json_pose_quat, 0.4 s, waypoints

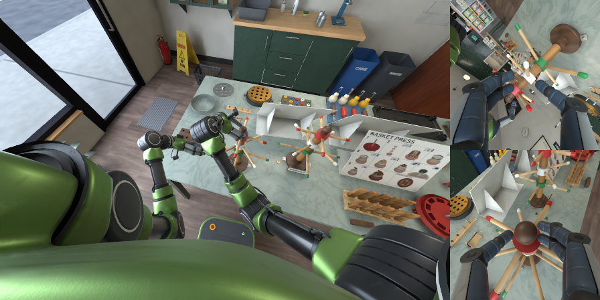R 529 25 352, 35 -67 -65, -88 -47 0, 39, tips 0 -28 145, 12 29 146, -12 28 146. L 443 198 259, 11 -93 -35, 70 32 -63, 34, tips 0 26 145, 12 -25 147, -12 -25 147. Base. Camera 99 15 898, 49 10 -87, 20 -98 0
{"right": {"position": [0.529, 0.025, 0.352], "rotation": [0.215, 0.779, -0.469, 0.356], "gripper": 0.039, "thumb": [0.000, -0.028, 0.145], "index": [0.012, 0.029, 0.146], "middle": [-0.012, 0.028, 0.146]}, "left": {"position": [0.443, 0.198, 0.259], "rotation": [0.259, 0.286, 0.769, -0.509], "gripper": 0.034, "thumb": [0.000, 0.026, 0.145], "index": [0.012, -0.025, 0.147], "middle": [-0.012, -0.025, 0.147]}, "base": [0.000, 0.000, 0.000]}

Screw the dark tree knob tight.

{"right": {"position": [0.528, 0.025, 0.351], "rotation": [0.148, 0.850, -0.323, 0.389], "gripper": 0.041, "thumb": [0.000, -0.030, 0.145], "middle": [-0.012, 0.029, 0.146]}, "left": {"position": [0.444, 0.198, 0.259], "rotation": [0.259, 0.287, 0.770, -0.508]}}
